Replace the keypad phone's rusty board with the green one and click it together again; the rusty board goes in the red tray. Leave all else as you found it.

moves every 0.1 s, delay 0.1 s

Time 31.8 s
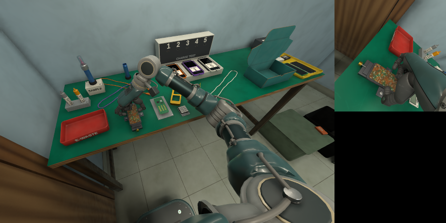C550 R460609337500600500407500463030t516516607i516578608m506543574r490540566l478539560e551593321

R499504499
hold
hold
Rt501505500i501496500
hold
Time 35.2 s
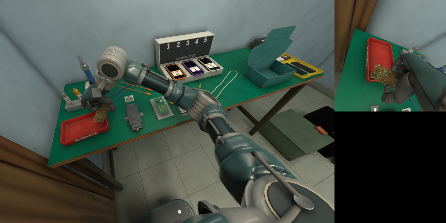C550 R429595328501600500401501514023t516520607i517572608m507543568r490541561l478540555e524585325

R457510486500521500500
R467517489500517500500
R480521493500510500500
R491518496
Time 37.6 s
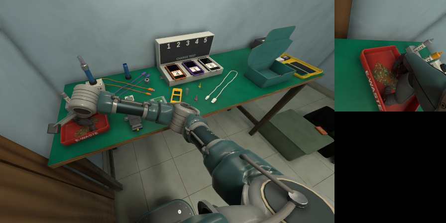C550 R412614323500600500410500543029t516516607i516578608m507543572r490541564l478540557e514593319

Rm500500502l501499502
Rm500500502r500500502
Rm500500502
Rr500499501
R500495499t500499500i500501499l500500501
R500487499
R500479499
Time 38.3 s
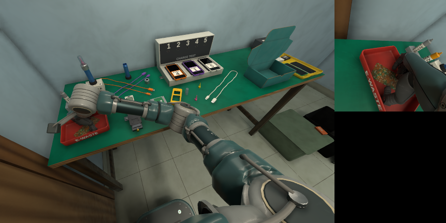C550 R412612323500600500410500543030t516516607i516578607m506543574r490540566l478539560e513592319

R500474499
R507472502501498500500
R519469506501494500500
R535475512500490500500
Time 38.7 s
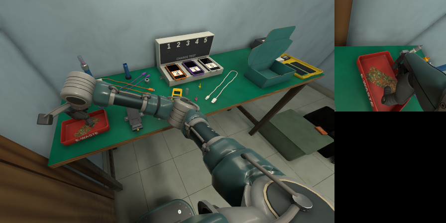C550 R414603323500600500409500541030t516516607i516579607m506543574r490540566l478539560e513589321

R546485517500487500500e544496511
R553496519500484500500e552500508
R554499519500483500500
R554500519500483500500
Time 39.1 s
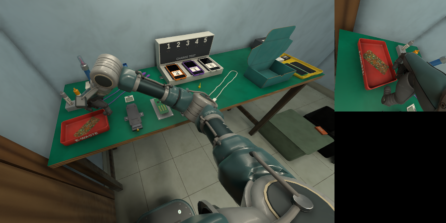C550 R433597330500600500403500523030t516516607i516579607m506543574r490540566l478539560e528587325

R554500519500484499500
R554500520500484499500
R554499520500484499500
R553500520500484500500
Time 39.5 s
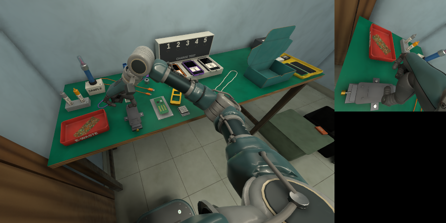C550 R454597339500600500400500500030t516516607i516579607m506543574r490540566l478539560e548587324

R553500519500484500500
R553501519500483499500
R553502520500483499500
R547509517501485499500
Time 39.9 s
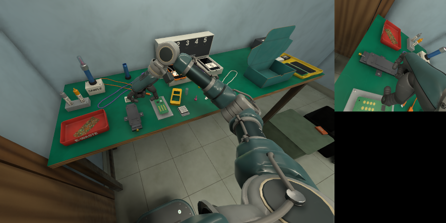C550 R476598347500600500403500478030t516516607i516579607m506543574r490540566l478539560e562586321

R537519513501489500500
R523525508500493499500
R511524504
R503517500500499499500
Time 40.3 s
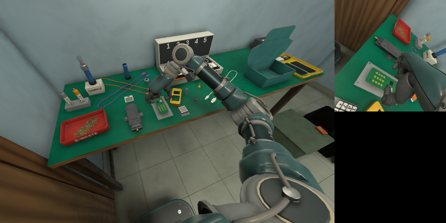C550 R490606352500600500407500464030t516516607i516579607m506543574r490540566l478539560e570587317

R500508499
hold
R499499499
hold
R499500499
R499504499
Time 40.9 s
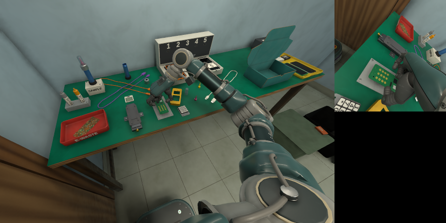C550 R490608352500600500407500464030t516516607i516579607m506543574r490540566l478539560e571588316

R500508499500499500500
R500509499
R500507499
R499504499
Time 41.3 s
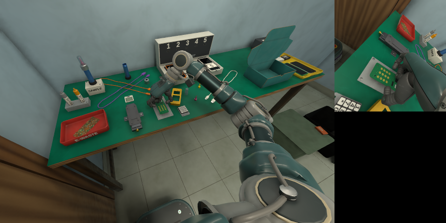C550 R490611352500600500407500463030t516516607i516579607m506543574r490540566l478539560e571589315

hold
hold
Rt500502499i500497500
Rt501505499i501495500
hold
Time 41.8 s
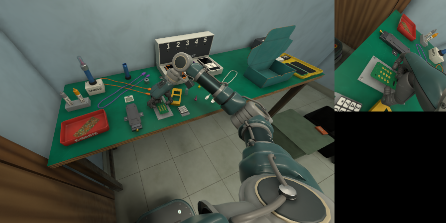C550 R490612352500600500407500463030t516516607i516578607m506543574r490540566l478539560e571590315

Rt501505500i501495500
Ri500495500
Rt500501500i500498500
Rt500500499m500500499l501500499
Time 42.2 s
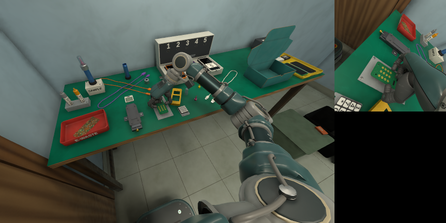C550 R490612352500600500407500463023t517520607i517573608m506543574r490540566l478539560e571590315

Rt500502499i501497499m500500497r500500497l501500497
hold
Rt500504500i501496499m500500497r500500497
Ri500495499m500500497r500500497l501500498
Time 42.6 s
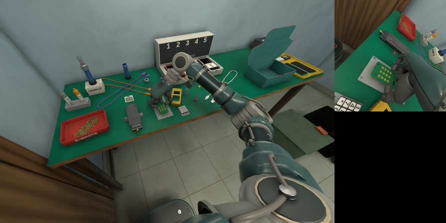C550 R490612352500600500407500463023t517520606i517573608m507543572r490540563l479539557e571590315

Rt500504499m500500497l501500498
Rm500500497r500500497l500500498
Rm500500497l500500498
R500498499
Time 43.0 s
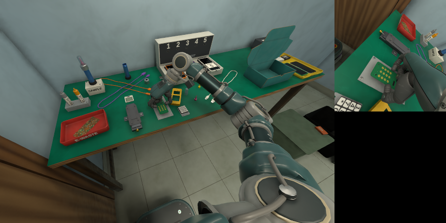C550 R490612352500600500407500463023t517520607i517573608m507543568r490540560l479539555e571590315

R500495499m500501498r500501498l500501498
R499487499
R499477499
R496467497m500500499r500502499l500501499
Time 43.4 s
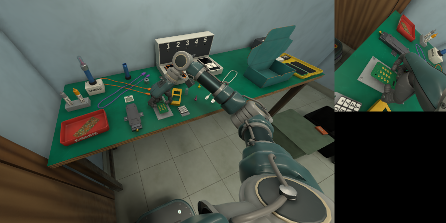C550 R490609352500600500407500463023t517520607i516573608m507544566r490540558l478540553e570588316

R490460494
R479463489
R466474483
R457487478
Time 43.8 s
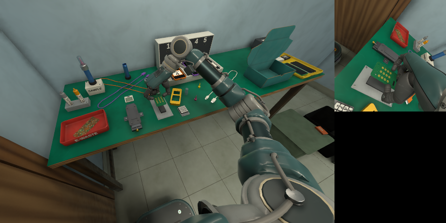C550 R486596351500600500407500463023t517520607i516573608m507544565r490542557l478541552e567584320

R453495476e471501509
R455503477500500501500e473502507
R459511479
R469520484
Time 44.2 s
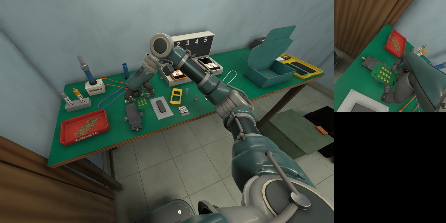C550 R469593342500600500407500463023t517520607i516573608m507544565r490542557l478541552e555584324

R480528489
R490529494
R496524497
R499515499
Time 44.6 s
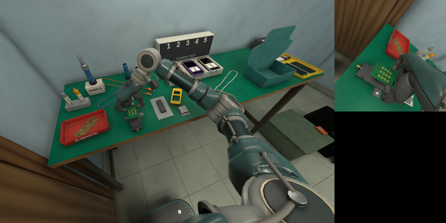C550 R460603337500600500407500463023t517520607i516573608m507544565r490542557l478541552e551589323

hold
hold
hold
R500503499500498501500
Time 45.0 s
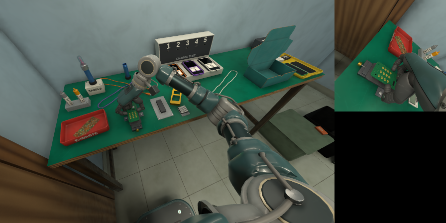C550 R459607338500600500407500463023t517520607i516573608m507544565r490542557l478541552e551591322

R500507499
R500509499500498501500
R500507499t499503499i501496499
Rt499501500i500499500
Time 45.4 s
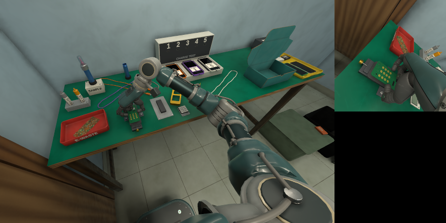C550 R459609338498600500408498461023t517520607i517572608m507544565r490542557l478541552e551592321

Rt500499500i500501500
Rt500498500i499502500
Rt500497500i500503500
Rt500496500i500504500m500500501r500500501l500500501
Ri500504500m500499505r500499504l500500503
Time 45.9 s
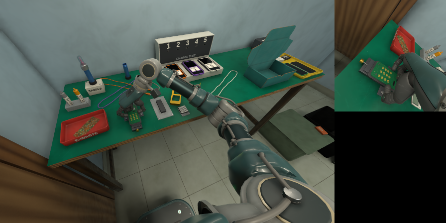C550 R460610338498600500408498461026t516518607i516574608m507544565r490542557l478541552e552592321

Rm500500506
Rm500500506l501498505
Rm500500505r500500502
Rr500500502
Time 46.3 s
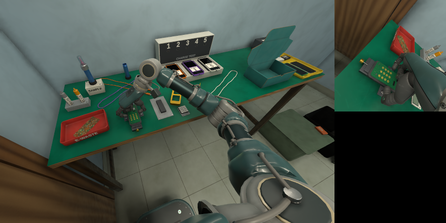C550 R460610338498600500408498461030t517516607i516578608m507544571r490541561l478541555e552592321

Rt499500500r500500502l500500502
Rr500500502
Rr500500502
Rr500500502
hold
R499495500r500499501
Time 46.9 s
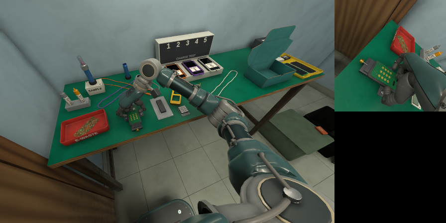C550 R460610338498600500408498461030t516516607i516578608m507543574r490541565l478539559e552592321

R499486501
R495481511
R488481528500501499500
R482487544500502499500
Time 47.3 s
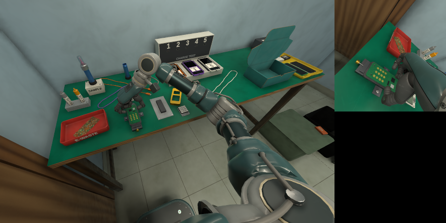C550 R458605341498600500408498461030t516516607i516578608m507543574r490540566l478539559e550590322

R478493552501502499500
R479503550501502499500
R482512545
R487520532501501500500
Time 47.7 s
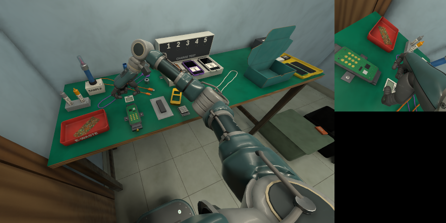C550 R450604362500600499407500463030t516516607i516578608m507543574r490540566l478539559e533581327

R493522518
R497517506
hold
hold
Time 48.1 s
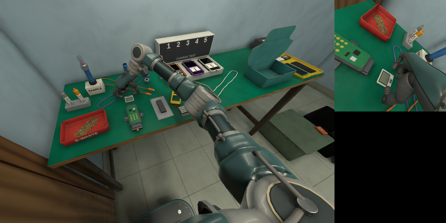C550 R448611367500600500407500463030t516516607i516578608m507543574r490540566l478539559e529582326

hold
hold
R500504499500501500500
R500508499
R500510498
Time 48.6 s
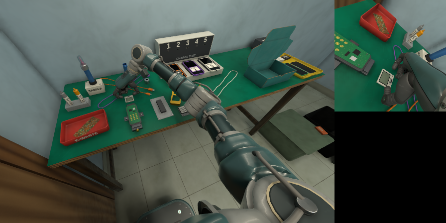C550 R448612367500600500407500464030t516516607i516578608m507543574r490540566l478539559e529583326

R500508498
hold
R500501499
hold
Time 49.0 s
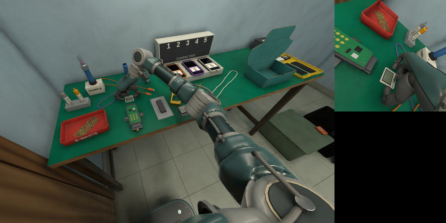C550 R448615367500600500407500464030t516516607i516578608m507543574r490540566l478539559e530584326

Rt501505500i500496500
hold
hold
Rt501503500i501495500
Ri501495500
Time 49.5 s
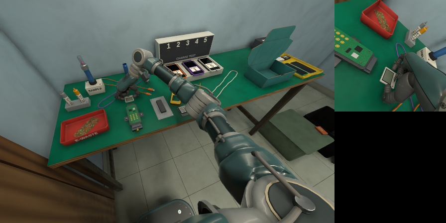C550 R448615367500600500407500464024t516520607i516575608m507543574r490540566l478539559e530584326

Rt500501500i500497500
Rt499500499i500498499
Rt499503498i500497498m500500497r500500497l501500498
hold
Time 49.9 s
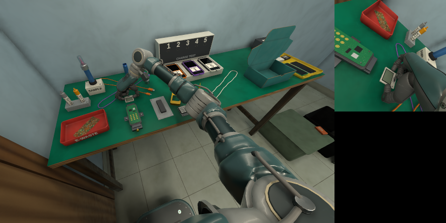C550 R448615367500600500407500464023t516520607i517572608m507543574r490540566l478539559e530584326

Rt501505499i501495499m500500497r500500497l501500497
Rm500500497r500500497
Rm500500497r500500497l500500498
Rt500504499m500500497r500500497l500500498
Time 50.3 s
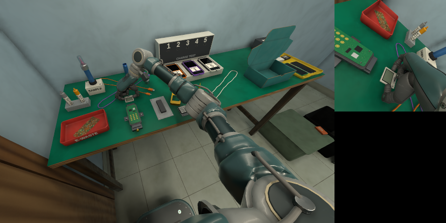C550 R448615367500600500407500464023t517520607i517572608m507544569r491540562l479540556e530584326

hold
R500496499m500500497r500501498l500501498
R500491498
R500481496
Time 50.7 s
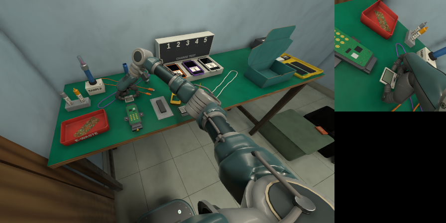C550 R448613367500600500407500464023t517520607i517572608m507544566r491540559l479540553e530583326

R502473491m500501499r499501499l500501499e506489504
R508472476
R514478462
R518489454500499500500
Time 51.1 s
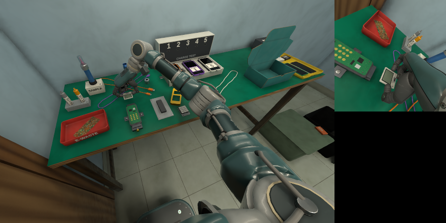C550 R450605361500600500407500464023t517520607i517572608m507544565r490541558l478541553e533581327

R517499455
R512508466
R506510479
R502508491
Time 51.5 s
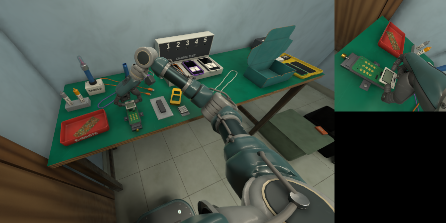C550 R456605347499600501407500464023t517520607i517572608m507544565r490541558l478541552e545587325

hold
hold
hold
R499503499498499500500
R499506499496499500500
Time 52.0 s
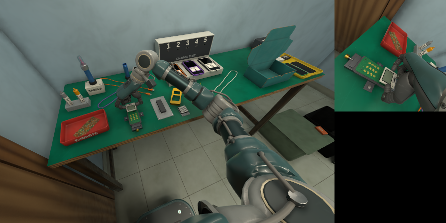C550 R457606345499600500407500464023t517520607i517572608m507544565r490541558l478541552e546589324

R500508499
R500506499t500503499i500496499r500501499
Rt500501500i500499500r500501500
R500501499t500499500i500501500r500499500
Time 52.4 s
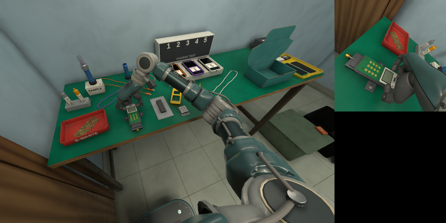C550 R457609345499600496407498463023t517520607i517572608m507544565r490542557l478541552e546590323

Rt500498500i500502500r500499500
Rt500497500i500503500
Rt500497500i500504500r500500501
Rt499497500i499505499m500499505r500500502l500499503
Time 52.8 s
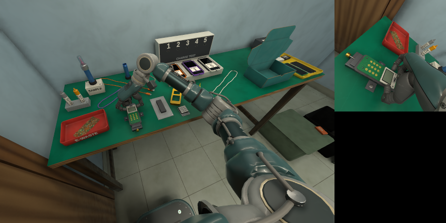C550 R457609345499600497407498463026t517518607i517574608m507544565r490541558l478541552e546590323

Ri499503499m500499507r500501504
Rm500499507r500500504l500500503
Rm500500505l500500503
Rr500500502l500500502
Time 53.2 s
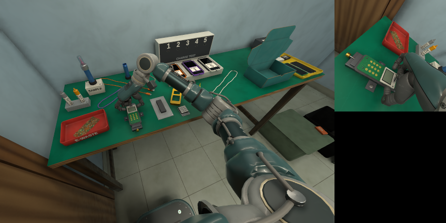C550 R457609345499600497407498463030t516516607i516578608m507543571r490541561l478541555e546590323

Rr500500502
Rr500500502l500500501
Rr500500502
Rr500500502
Rl501499501
R500495499r500499501
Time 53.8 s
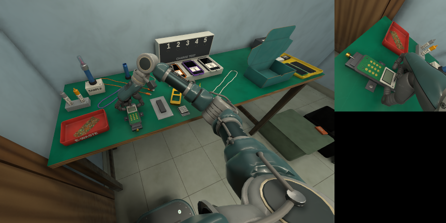C550 R457609345499600497407498463030t516516607i516578607m507543574r490541565l478541558e546590323

R501488499
R511483499l500499501
R527483499
R543488499501500499500
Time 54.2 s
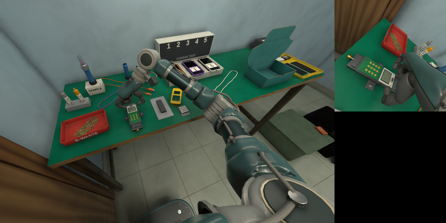C550 R462604345499600497407498463030t516516607i516578607m507543574r490540566l478539559e550588323

R551494499
R553499498
R554500499501500500500e547495484
R554499499
